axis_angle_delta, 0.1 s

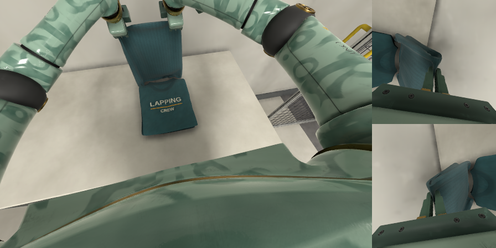R 704 -91 324, 70 0 -71, -71 0 -70, 7. L 702 99 325, 71 0 -71, 71 -1 71, 6. Base. Camera 115 -14 591, 43 -10 -90, -22 -97 0

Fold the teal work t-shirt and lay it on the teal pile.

right position: -3.1 0.0 -0.6; rotation: 0.40 0.66 -0.63 0.2; gripper: 0.5
left position: -3.1 0.0 -0.6; rotation: 0.70 0.68 -0.20 0.2; gripper: 0.4
base: 0.0 0.0 0.0
